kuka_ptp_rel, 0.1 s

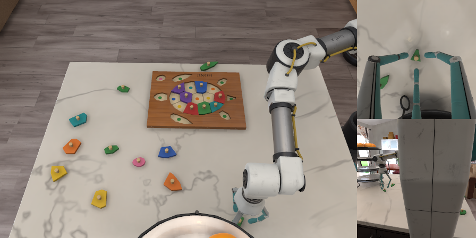R joints 89 76 -100 70 93 -79 -23, 480 -716 41, -1 0 -100, 96 27 -1, 50, tips 0 -31 199, 27 15 200, -27 16 200. Torso joints 441. Base. Camera 795 -926 1013, -60 3 -80, 6 100 0

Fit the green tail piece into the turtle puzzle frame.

PTP_REL {A1 0.00, A2 0.12, A3 0.01, A4 0.21, A5 -0.04, A6 -0.01, A7 0.09}
GRIP(49.9)
